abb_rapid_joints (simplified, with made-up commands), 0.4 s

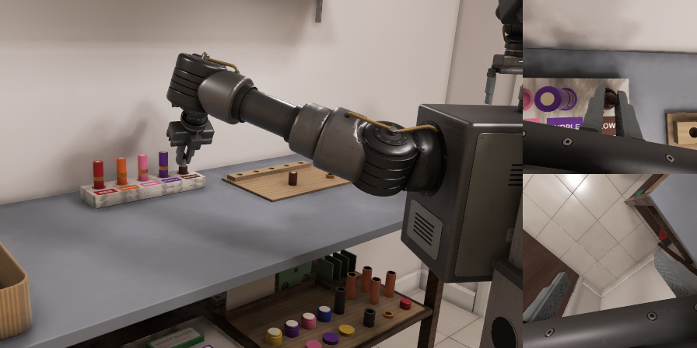R joints 141 16 -141 68 -84 55 122, 569 -313 264, 0 0 -100, 0 100 0, 110. L joints 116 56 -120 76 -61 -3 -53, 654 569 73, 49 17 -85, 31 -95 -1, 15. Torso joints 549. Base. Camera -760 624 460, 94 -18 -29, -17 -98 5
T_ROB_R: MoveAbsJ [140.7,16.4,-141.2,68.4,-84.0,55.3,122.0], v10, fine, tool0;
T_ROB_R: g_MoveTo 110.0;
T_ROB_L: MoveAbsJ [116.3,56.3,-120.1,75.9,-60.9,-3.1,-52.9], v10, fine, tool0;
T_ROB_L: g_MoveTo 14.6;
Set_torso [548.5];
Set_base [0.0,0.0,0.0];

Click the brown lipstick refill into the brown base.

T_ROB_R: MoveAbsJ [140.9,16.4,-141.3,68.5,-84.1,55.4,121.9], v20, fine, tool0;
T_ROB_L: MoveAbsJ [117.5,55.8,-119.8,75.1,-63.0,-1.6,-53.3], v20, fine, tool0;
T_ROB_L: g_MoveTo 0.0;
Set_torso [547.6];
Set_base [0.1,0.0,0.0];
